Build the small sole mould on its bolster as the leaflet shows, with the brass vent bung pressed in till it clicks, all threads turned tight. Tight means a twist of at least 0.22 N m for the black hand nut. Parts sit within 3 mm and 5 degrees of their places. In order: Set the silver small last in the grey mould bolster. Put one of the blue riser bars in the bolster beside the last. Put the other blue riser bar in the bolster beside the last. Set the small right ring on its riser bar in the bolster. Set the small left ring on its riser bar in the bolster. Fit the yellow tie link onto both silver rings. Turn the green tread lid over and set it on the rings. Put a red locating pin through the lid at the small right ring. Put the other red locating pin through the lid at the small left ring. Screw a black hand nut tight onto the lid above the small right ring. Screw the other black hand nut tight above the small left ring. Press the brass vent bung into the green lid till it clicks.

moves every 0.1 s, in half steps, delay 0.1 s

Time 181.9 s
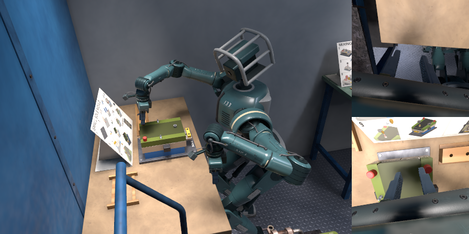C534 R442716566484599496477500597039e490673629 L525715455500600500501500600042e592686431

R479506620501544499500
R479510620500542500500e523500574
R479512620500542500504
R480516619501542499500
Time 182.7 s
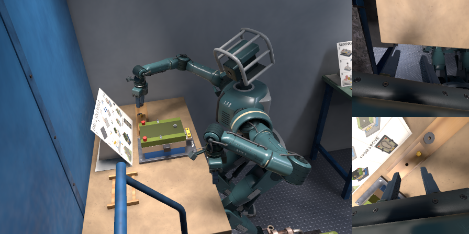C534 R433722618486599506540500592047e500677659 L525715455500600500501500600042e592686432

R481530615501544499500
R481534615500544500500
R481538615500544500503e513516521
R481544612500546500500e508516514
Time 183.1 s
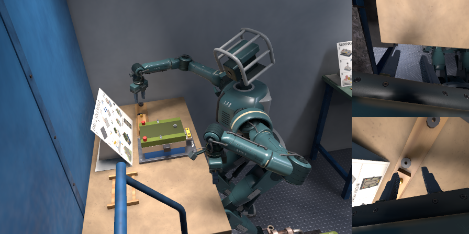C534 R429729644490599510568500573050e504681667 L525715455500600500501500600042e592686432

R481546603501546501500
R483550593501544501500
R487548581500540500500
R490544566500536500500
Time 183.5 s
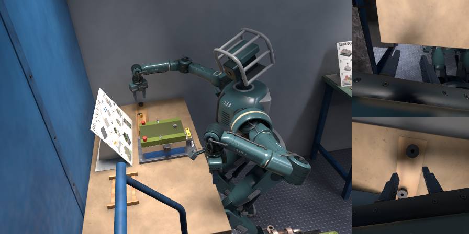C534 R425740666494599513588500547050e504686668 L525715455500600500500500600042e592687431

R491534548500528500500
R496518524500514500500
hold
hold
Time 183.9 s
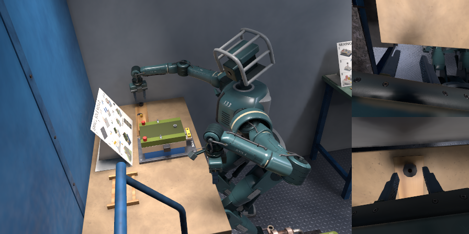C534 R424745674496599514595499531050e501690666 L525715455500600500501500600042e592687431

hold
R499518499501498501497
R497534497501496501496
R499542499
